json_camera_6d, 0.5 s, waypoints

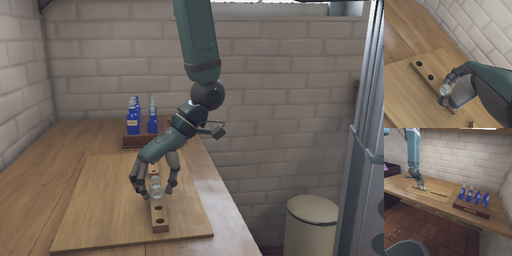R -76 135 683, -4 96 26, -94 5 -34, 36, tips 15 21 124, 24 72 126, 6 72 125. Camera 1159, 0 -96 -28
{"arm": {"position": [-0.076, 0.135, 0.683], "rotation": [0.347, 0.262, -0.901, -0.937, 0.054, -0.345], "gripper": 0.036, "thumb": [0.015, 0.021, 0.124], "index": [0.024, 0.072, 0.126], "middle": [0.006, 0.072, 0.125]}}

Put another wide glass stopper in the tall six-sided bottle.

{"arm": {"position": [-0.076, 0.135, 0.683], "rotation": [0.347, 0.260, -0.901, -0.937, 0.054, -0.346], "gripper": 0.017, "thumb": [0.015, 0.030, 0.124], "index": [0.024, 0.060, 0.126], "middle": [0.006, 0.062, 0.125]}}
